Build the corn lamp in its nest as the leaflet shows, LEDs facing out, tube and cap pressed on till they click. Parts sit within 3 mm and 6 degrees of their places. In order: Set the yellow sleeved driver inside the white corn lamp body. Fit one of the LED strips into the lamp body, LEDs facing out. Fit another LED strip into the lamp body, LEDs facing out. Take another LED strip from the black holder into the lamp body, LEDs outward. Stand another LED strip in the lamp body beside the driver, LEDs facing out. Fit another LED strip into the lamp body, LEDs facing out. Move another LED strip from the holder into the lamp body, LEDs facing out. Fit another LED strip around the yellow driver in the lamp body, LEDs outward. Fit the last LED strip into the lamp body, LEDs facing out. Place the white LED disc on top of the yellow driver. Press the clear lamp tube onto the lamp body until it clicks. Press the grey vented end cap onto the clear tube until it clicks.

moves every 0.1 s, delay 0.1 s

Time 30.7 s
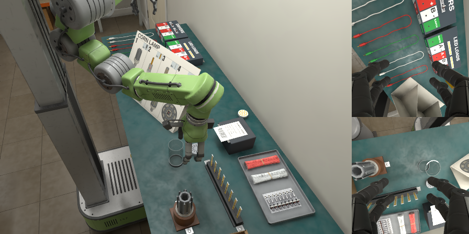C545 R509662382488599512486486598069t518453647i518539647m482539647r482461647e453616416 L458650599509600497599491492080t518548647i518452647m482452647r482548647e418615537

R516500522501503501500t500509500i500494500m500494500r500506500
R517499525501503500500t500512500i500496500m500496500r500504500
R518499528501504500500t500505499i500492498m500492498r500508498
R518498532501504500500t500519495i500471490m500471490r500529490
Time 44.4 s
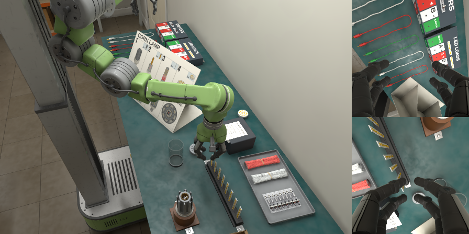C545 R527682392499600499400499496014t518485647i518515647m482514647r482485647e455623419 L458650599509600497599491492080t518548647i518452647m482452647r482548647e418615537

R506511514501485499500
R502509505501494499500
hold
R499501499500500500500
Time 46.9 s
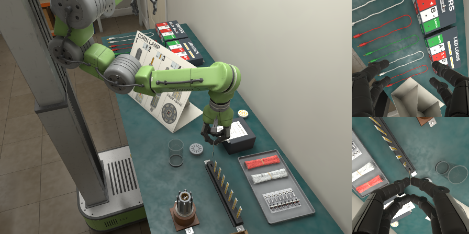C545 R531668396501600500406501533000t518494646i518506647m482505645r482495645e458619419 L458650599509600497599491492080t518548647i518452647m482452647r482548647e418615537

R482481455500552501500
R479485450500552501500
R476487447500552501500
R475487446500551500500
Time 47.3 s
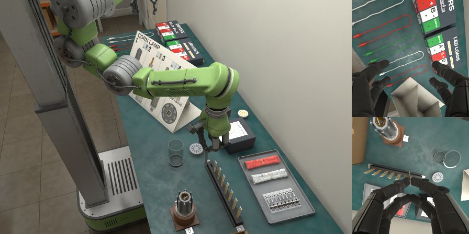C545 R525659379500600500455500589000t518494646i518506647m482505645r482495645e459618414 L458650599509600497599490492080t518548647i518452647m482452647r482548647e418615537

R474488448500550500500
R475490454499544501500
R479493462499536501500
R486499476499523501500
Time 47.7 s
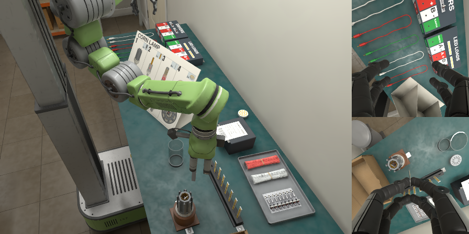C545 R515655357500600500524500597000t518494646i518506647m482505645r482495645e460617406 L458650599509600497599490492080t518548647i518452647m482452647r482548647e418615537

R492504488500512500500
R496505496
R498502499499501500500
hold
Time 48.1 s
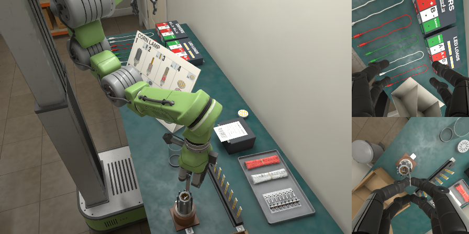C545 R511656350500600501545499589000t518494646i518506647m482505645r482495645e460618402 L458650598509600497599491492080t518548647i518452647m482452647r482548647e418615538

hold
R500499502
R500500504
R500504503
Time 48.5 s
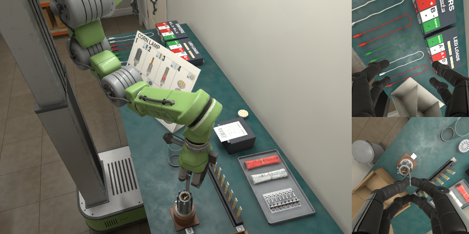C545 R511656351500600500545501589000t518494646i518506647m482505645r482495645e460618403 L458650599509600497599491492080t518548647i518452647m482452647r482548647e418615538

R499508501
R499510500
R499508500
R499505500
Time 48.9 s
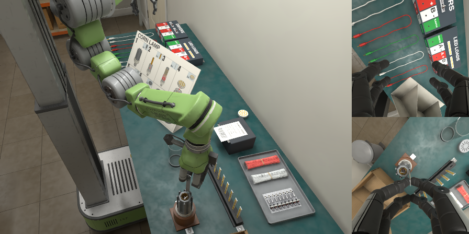C545 R511659351499600500545501589000t518494646i518506647m482505645r482495645e460620403 L458650599509600497599491492080t518548647i518452647m482452647r482548647e418615537

hold
hold
hold
R498507499
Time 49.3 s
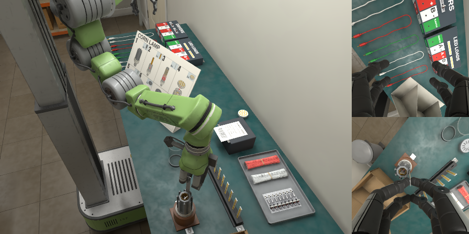C545 R511660351500600500545500589000t518494646i518506647m482505645r482495645e460621404 L458650599509600497599491492080t518548647i518452647m482452647r482548647e418615537

R498517498e498506501
R498527498e497510502
R498532499t500512494i500480490m500483491r500517491
R498528499t500504498i500493497m500494497r500506497
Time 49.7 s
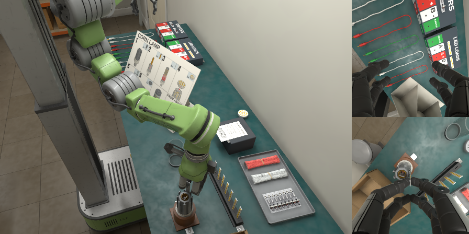C545 R511668351499600500545500589000t518494646i518506647m482505645r482495645e459624404 L458650599509600497599491492080t518548647i518452647m482452647r482548647e418615538

R499518499t500499500i500501500m500501500r500499500
R499509500t500499500i500501500m500501500r500499500
Rt500499500i500502500m500501500r500499500
Rt500498500i500502500m500502500r500498500
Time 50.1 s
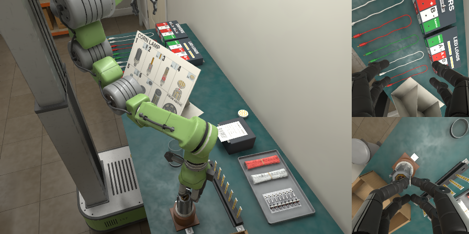C545 R511675350500600500545500589001t518492647i518508647m482507646r482493646e459628405 L458650599509600497599491492080t518548647i518452647m482452647r482548647e418615538

Rt500494500i500506500m500505500r500495500
Rm500506500r500494500
Rm500506501
Rt500498500r500496501
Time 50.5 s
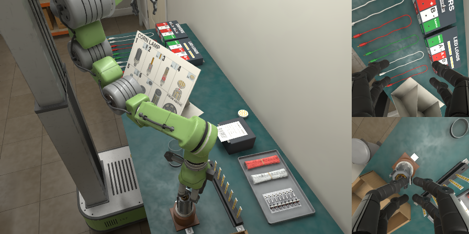C545 R511675351500600500545501589011t518486647i518513647m482512646r482488646e459628405 L458650599509600497599491492080t518548647i518452647m482452647r482548647e418615538

hold
R499494500m500501500
R499486500
R510484497500507500500
R526489493500516500500
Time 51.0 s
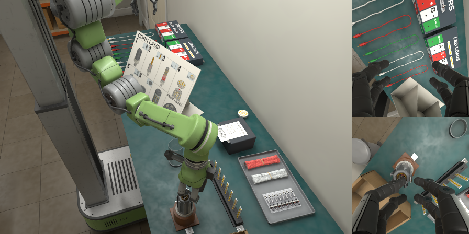C545 R511673350500600500545500589013t518485647i518515647m482515647r482485647e459627404 L458650599509600497599491492080t518548647i518452647m482452647r482548647e418615538

R541502489500524500500
R549517486500529500500
R552525485500531499500
R552526486500531499500
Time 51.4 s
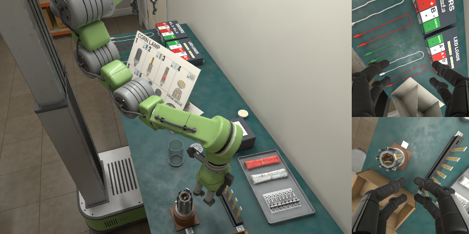C545 R526673347499600500570501571013t518485647i518515647m482515647r482485647e470625397 L458650599509600496599490492080t518548647i518452647m482452647r482548647e418615538

R545523489500528498500
R537519491499524498500
R524516494499516498500 L498500501
R512513498499508498500
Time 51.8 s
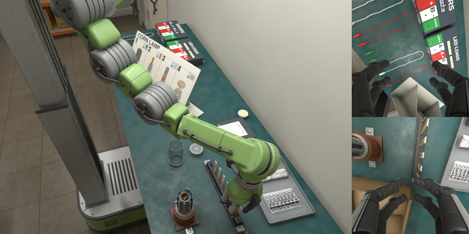C545 R545684341499600501592501538014t518485647i518515647m482515647r482485647e485621389 L458650598509600497599491492080t518548647i518452647m482452647r482548647e418615537

R503509500
R500504501499501499500
hold
hold
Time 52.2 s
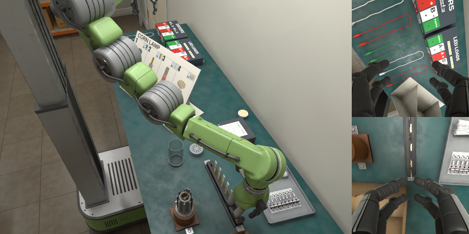C545 R549688341500600500595500531014t518485647i518515647m482515647r482485647e488620387 L458650598509600497599491492080t518548647i518452647m482452647r482548647e418615537

R499504500
R500509501t500503500i500496499m500497500r500503500
R500511501t500505500i500494499m500495500r500505500
R501508501500500500500t500505500m500495500r500505500
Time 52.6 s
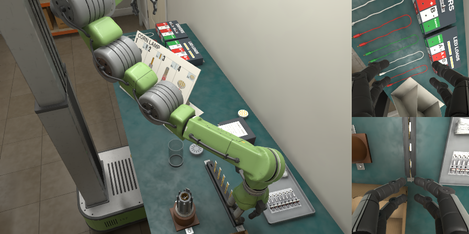C545 R549690341500600500595500531012t518486647i518514647m482514647r482486647e488620388 L458650598509600497599491492080t518548647i518452647m482452647r482548647e418615537

R500505501t500505500i500495500m500495500r500505500
Rt500505500i500496500m500495500r500505500
Rt500505500i500496500m500495500r500505500
Rt500503499i500495498m500495498r500505498
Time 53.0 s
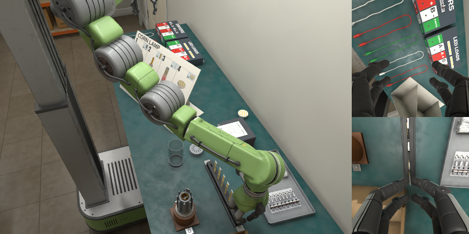C545 R550692341500600500595500531001t518492647i518508647m482508647r482491647e489620387 L458650598509600497599491492080t518548647i518452647m482452647r482548647e418615537

Rt500509495i500486493m500487493r500513493
R498498501t500514491i500477487m500479487r500521487
R499490501t500515491i500477486m500478487r500522487
R499481500t500516492i500476487r500522488
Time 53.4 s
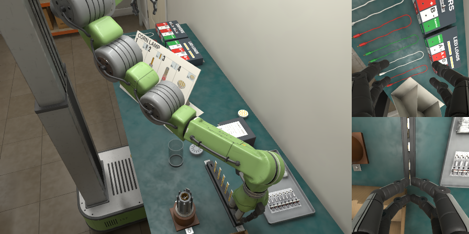C545 R550692341500600500595500531000t518494646i518507646m482505646r482495646e489620387 L458650598509600497599491492080t518548647i518452647m482452647r482548647e418615537

R499468500m500478488r500522488
R497458501500501500500
R491447506500507500500
R481443512501516500500
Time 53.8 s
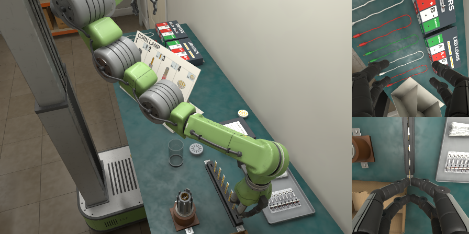C545 R550681341500600500595500530000t518494646i518506646m482505645r482495645e488619388 L458650598509600497599491492080t518548647i518452647m482452647r482548647e418615537

R465452522501531500500
R452465530501544501500
R443477529501551501500
R441482522501554501500
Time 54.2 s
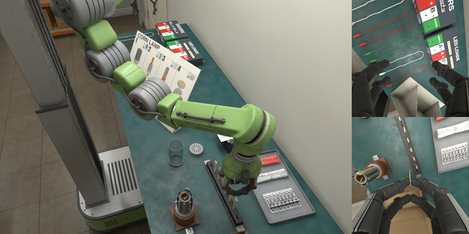C545 R537662349501600500600499491000t518494646i518506646m482505645r482495645e478622394 L458650598509600497599491492080t518548647i518452647m482452647r482548647e418615537

R439485510501554501500
R439485500501552501500
R445487493501546501500
R455491492501538502500
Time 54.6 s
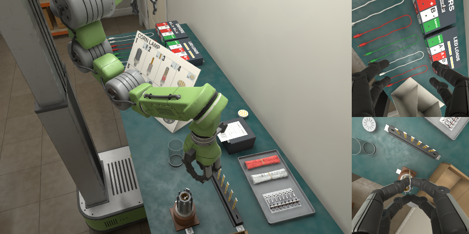C545 R512654354502600499566498425000t518494646i518506646m482505645r482495645e460621404 L458650599509600497599491492080t518548647i518452647m482452647r482548647e418615538

R470499494501526502500e484483508 Le500501500
R484505497501514501500
R494506499
R497504499500502501500
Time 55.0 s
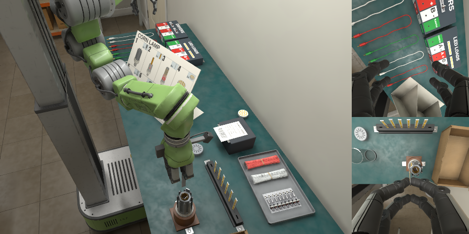C545 R499653351501600500532500405000t518494646i518506646m482505645r482495645e453616408 L458650599509600497599490492080t518548647i518452647m482452647r482548647e418615538

hold
R499499500
R499500500
R499505500
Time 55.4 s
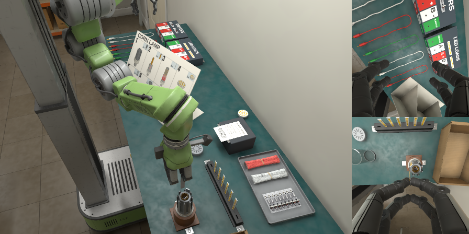C545 R499654351500600500531500405000t518494646i518506646m482505645r482495645e453616408 L458650599509600497599491492080t518548647i518452647m482452647r482548647e418615538

R499510500
R499512500e498506502 Le500501500
R500513499e498506502
R499516500e498508502
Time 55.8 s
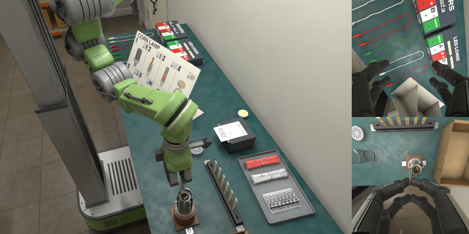C545 R499657351500600500531500405000t518494646i518506646m482505645r482495645e453618408 L458650599509600497599490492080t518548647i518452647m482452647r482548647e418615538

R499521500e497511503
R499528501
R498533501t500512494i500482491m500483491r500517491
R499528500t500504498i500494497m500494497r500506497
